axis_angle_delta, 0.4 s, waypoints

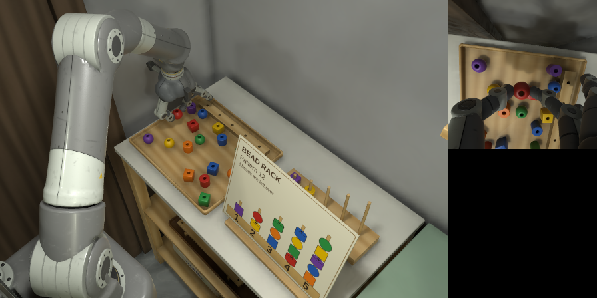R 601 331 92, 6 14 -99, 100 -4 6, 25, tips 0 -26 175, 30 104 172, 0 22 177, -30 106 171. Base. Camera -20 -485 1116, 45 46 -77, 67 -74 -5

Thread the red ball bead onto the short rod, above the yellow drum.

position: 2.4 -10.8 2.3; rotation: -0.79 0.33 -0.52 0.6; gripper: 1.0; thumb: 0.0 0.8 -0.2; index: 0.0 -1.0 0.5; middle: 0.0 -1.3 -0.5; ring: 0.0 -0.4 0.3
base: 0.1 0.0 0.0
